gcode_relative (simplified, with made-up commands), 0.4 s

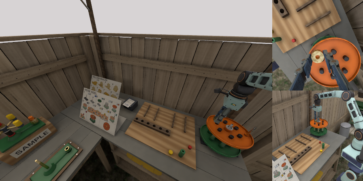R 611 23 254, 0 2 -100, 100 -2 0, 36. Base. Camera -12 191 727, 64 52 -57, 63 -77 0

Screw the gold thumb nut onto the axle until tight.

G91 G1 X37.2 Y-70.4 Z0.7 A-0.3 B0.1 C6.6 S0.0
